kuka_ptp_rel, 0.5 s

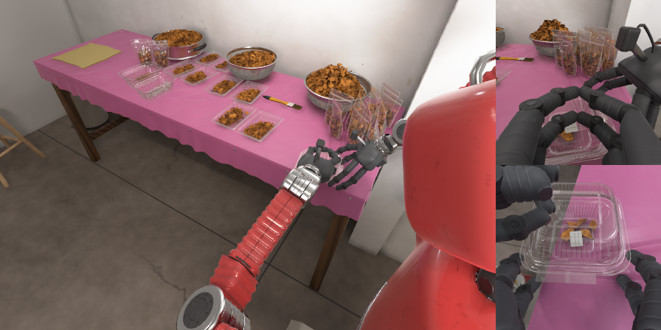R joints 39 128 -80 137 129 2 46, 312 -479 777, 60 15 -79, 24 -97 0, 126, tips 18 -76 146, 18 68 146, -18 60 148, -18 -59 148. L joints 68 -17 -84 83 -136 29 -76, 352 -438 848, 3 -95 -31, -100 -4 0, 0, tips 18 7 146, 18 -6 146, -18 -7 146, -18 5 145. Torso joints 287. Camera 209 220 1414, 39 -61 -69, -84 -54 0

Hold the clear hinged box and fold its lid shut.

R: PTP_REL {A1 0.58, A2 0.00, A3 -0.38, A4 -0.18, A5 -0.24, A6 -0.42, A7 -0.15}
R: GRIP(113.6)
L: PTP_REL {A1 -0.94, A2 0.00, A3 -0.55, A4 -0.39, A5 -0.77, A6 -0.59, A7 -0.09}
